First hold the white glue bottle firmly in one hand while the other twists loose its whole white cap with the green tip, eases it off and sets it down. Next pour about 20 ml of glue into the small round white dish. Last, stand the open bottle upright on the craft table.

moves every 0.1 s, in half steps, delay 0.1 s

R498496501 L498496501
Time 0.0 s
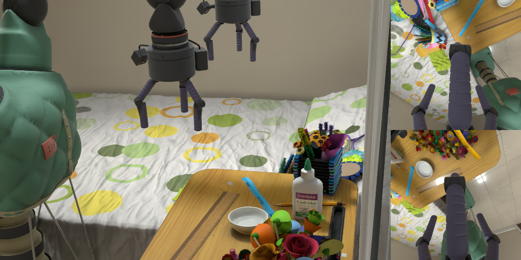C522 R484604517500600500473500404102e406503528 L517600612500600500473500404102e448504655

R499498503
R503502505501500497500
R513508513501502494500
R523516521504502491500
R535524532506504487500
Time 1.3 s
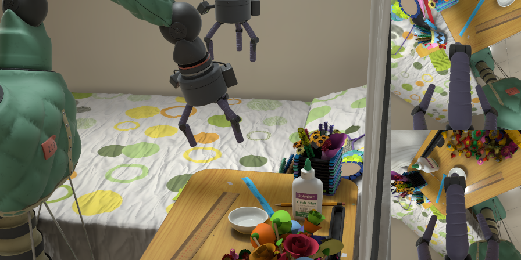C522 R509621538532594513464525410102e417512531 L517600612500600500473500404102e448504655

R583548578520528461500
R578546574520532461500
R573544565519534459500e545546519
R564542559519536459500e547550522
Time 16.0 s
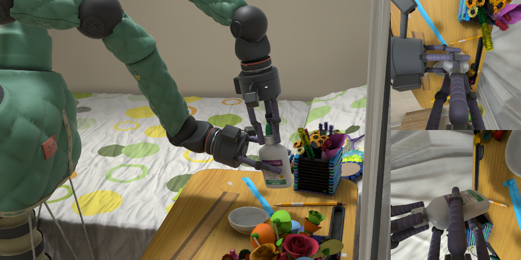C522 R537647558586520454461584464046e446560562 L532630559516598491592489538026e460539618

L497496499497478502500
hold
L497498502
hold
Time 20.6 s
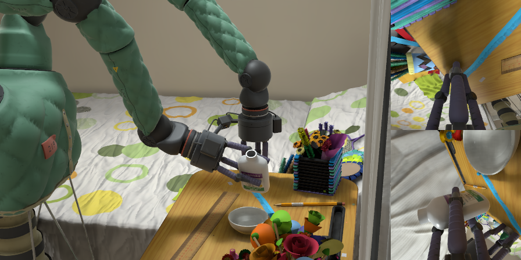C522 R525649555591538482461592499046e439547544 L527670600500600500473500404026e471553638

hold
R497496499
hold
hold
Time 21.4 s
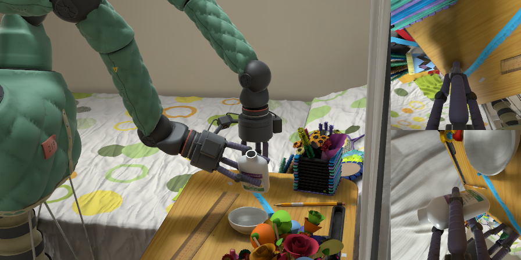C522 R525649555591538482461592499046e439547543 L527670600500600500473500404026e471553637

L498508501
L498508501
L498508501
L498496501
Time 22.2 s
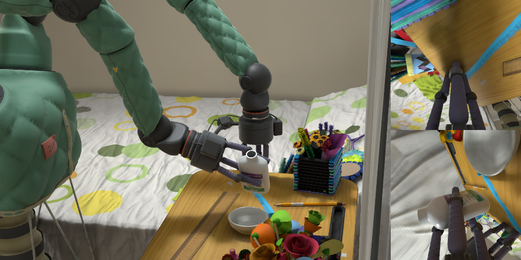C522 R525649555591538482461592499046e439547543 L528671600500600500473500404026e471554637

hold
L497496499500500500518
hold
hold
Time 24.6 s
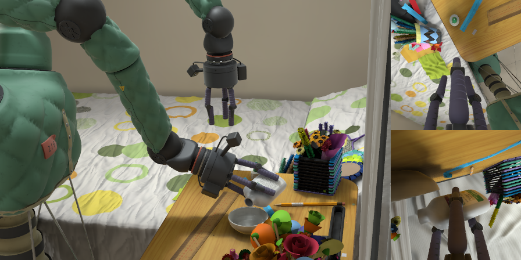C522 R530657550591538482511520597046e440556541 L508640617501600499473500404044e457518655

R501484490532512494500 L497496502
R499486491523510495500
R498488494518508495500
hold
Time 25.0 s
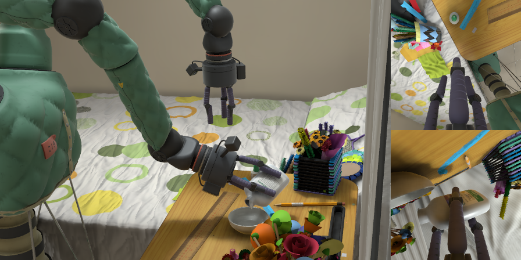C522 R531655549591538482517506598046e440554540 L508640617500600500473500404044e457518655

R499494498506502498500
hold
hold
hold
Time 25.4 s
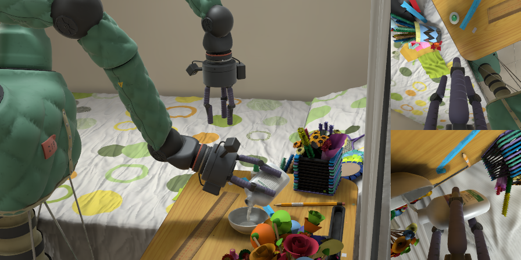C522 R531655548591537483518502598046e439554540 L508640617500600500473500404044e457518655

R497496499
hold
hold
hold
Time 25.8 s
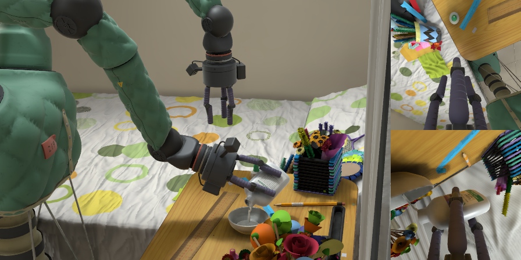C522 R531655548591537483518502598046e439554540 L508640617500600500473500404044e457518655

hold
hold
hold
hold
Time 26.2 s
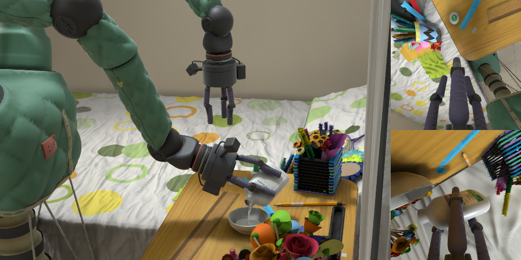C522 R531655548591537483518502598046e439554540 L508640617500600500473500404044e457518655

hold
hold
hold
hold
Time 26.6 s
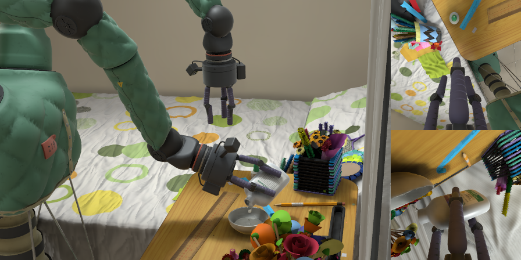C522 R531655548591537483518502598046e439554540 L508640617500600500473500404044e457518655

hold
hold
hold
hold
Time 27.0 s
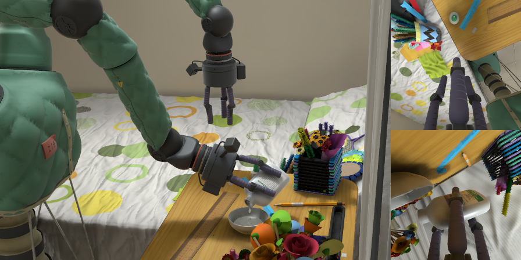C522 R531655548591537483518502598046e439554540 L508640617500600500473500404044e457518655

hold
R498504504485494502500
R496510512468488506500
R495518518452480510500
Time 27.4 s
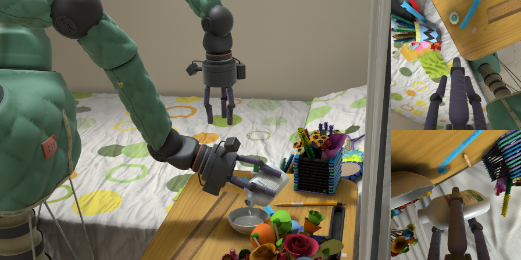C522 R531656549591538482515509598046e440555540 L508640617500600500473500404044e457518655

R494520520443476511500
R492518521437474512500
R492516521434474512500
R491504520432472513500
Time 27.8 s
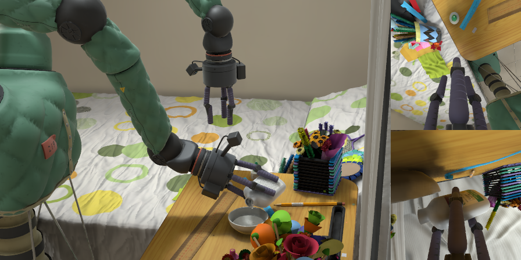C522 R530659552591538482502538593046e440557542 L508640617500600500473500404044e457518655

R492494517432472513500
R493484512437474512500
R499478506443478511500
R506472501441480512500
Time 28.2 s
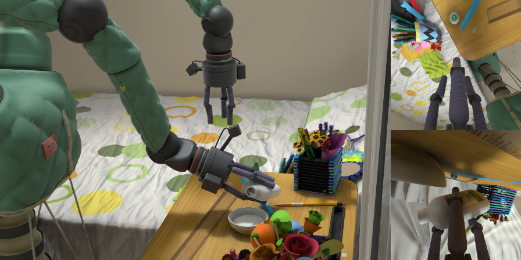C522 R529658554591538482485569571046e441557544 L508640617500600500473500404044e457518655

R513468499438478514500
R524472497431478515500
R533478493430476516500
R546488490428478518500
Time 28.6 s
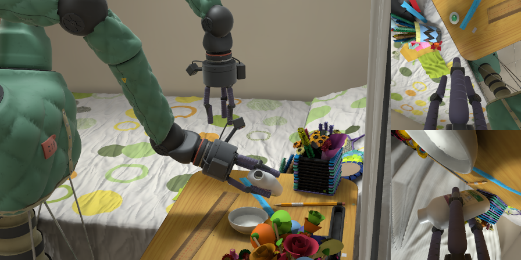C522 R532654554590538480472587540046e441554545 L508640617500600500473500404044e457518655

R555494486429478519500
R560500483429478519500
R565502480429478519500
R566510481431478518500
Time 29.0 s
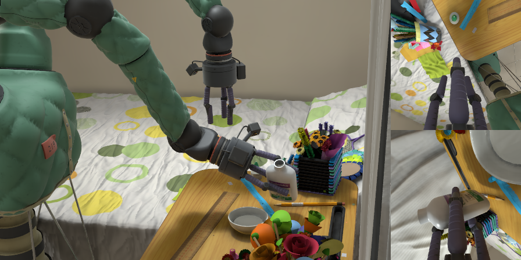C522 R541654552589539475460592498045e443556548 L508640617500600500473500404044e457518655

R564520481437480517500
R550532485455486512500
R533538488
R516530495
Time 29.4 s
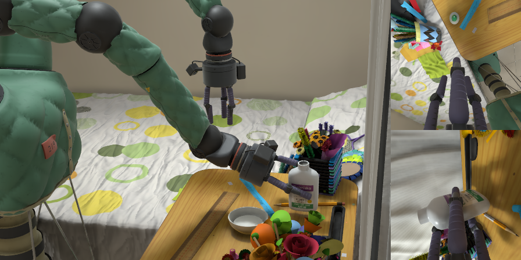C522 R552658549588538472454582465045e446564550 L508640617500600500473500404044e457518655

hold
hold
hold
R497498499498500501500
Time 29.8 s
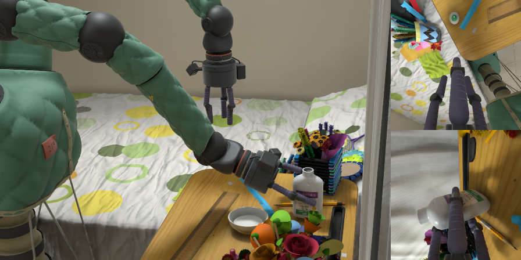C522 R553661548588538472454581463045e447569551 L508640617500600500473500404044e457518655

hold
R499496498
hold
hold
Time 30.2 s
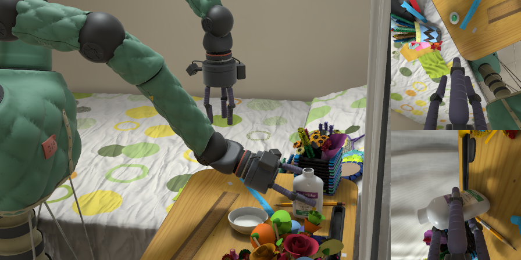C522 R553662548588538472453580463045e447569551 L508640617500600500473500404044e457518655

hold
hold
hold
hold
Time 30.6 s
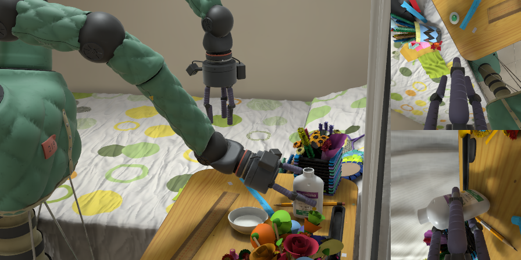C522 R553662548588538471453580463045e447569551 L508640617500600500473500404044e457518655

hold
hold
hold
hold
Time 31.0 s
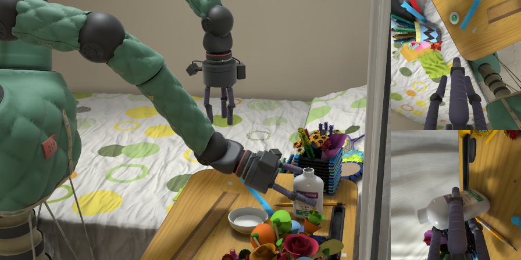C522 R553662548588538471453580463045e447569551 L508640617500600500473500404044e457518655

hold
R497498499
R497502499
R497506499
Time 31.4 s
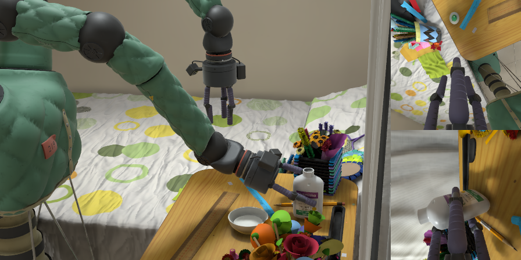C522 R553662548588538471453580463045e447569551 L508640617500600500473500404044e457518655

R498506501
R498506501
R497506499
R497508499500500500521
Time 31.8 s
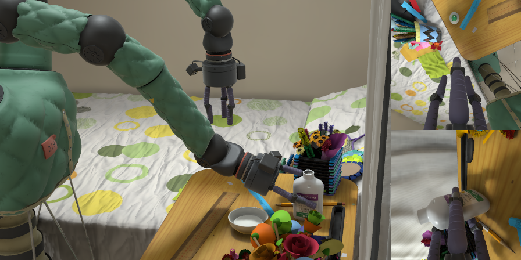C522 R553663548588538471453580462045e447570551 L508640617500600500473500404044e457518655

R497496499
hold
hold
hold
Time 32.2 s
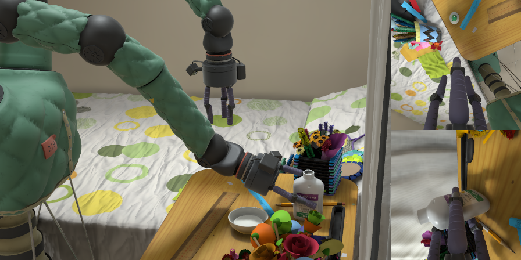C522 R553663548588538471453580462049e447571551 L508640617500600500473500404044e457518655

hold
hold
hold
hold
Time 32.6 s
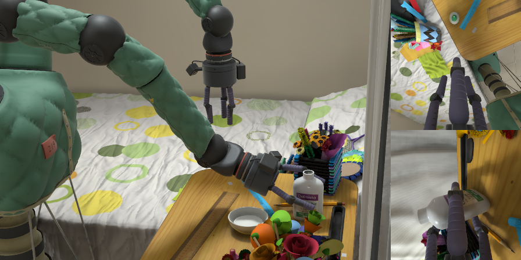C522 R553663548588538471453580463067e447570551 L508640617500600500473500404044e457518655

hold
R494494502
R482486505
R466474510
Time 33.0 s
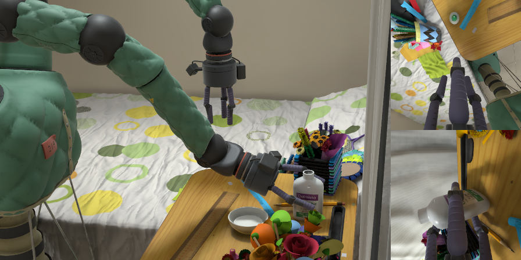C522 R552663548588538471453580463067e447570551 L508640617500600500473500404044e457518655

R449458516
R436448519
R430430521
R430416521
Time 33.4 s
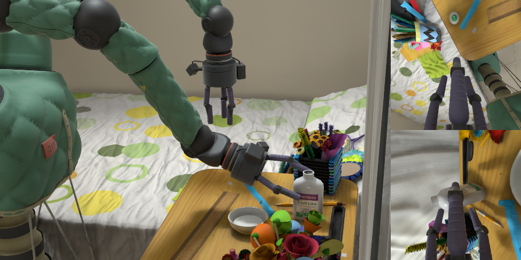C522 R543655551588538472453580462067e445559550 L508640617500600500473500404044e457518655

R432404520
R438402518
R448414515
R460432511
